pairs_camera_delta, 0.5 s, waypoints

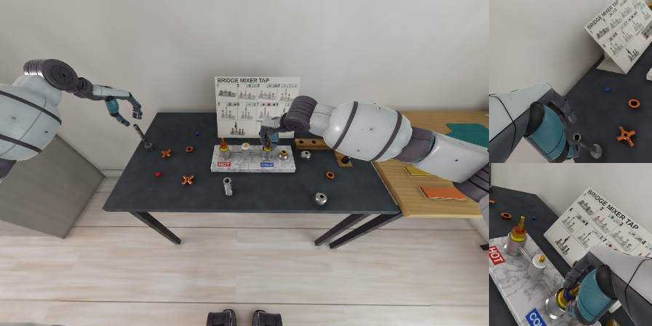R 107 -84 727, 0 62 78, -38 -72 58, 17, tips 12 38 152, 34 75 154, 9 75 153. L -491 -193 706, 0 62 78, -38 72 -58, 34, tips 21 -31 153, 34 -85 155, 9 -85 154. Base. Head 1 52. Camera 1409, 0 -62 -78

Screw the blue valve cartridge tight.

R: position x=-2 y=+0 z=-1 rotation rx=+0.3 ry=+9.9 rz=+11.8 grip=-15 thumb thumb_x=+24 thumb_y=+29 thumb_z=-11 index index_x=-4 index_y=-15 index_z=-6 middle middle_x=-1 middle_y=-12 middle_z=-6 | L: position x=-1 y=+0 z=+0 rotation rx=+0.4 ry=+0.0 rz=+0.0 grip=+1 thumb thumb_x=+0 thumb_y=+1 thumb_z=+0 index index_x=+0 index_y=+0 index_z=+0 middle middle_x=+0 middle_y=+0 middle_z=+0 | base forward=+1 left=+0 turn_left=+0.0
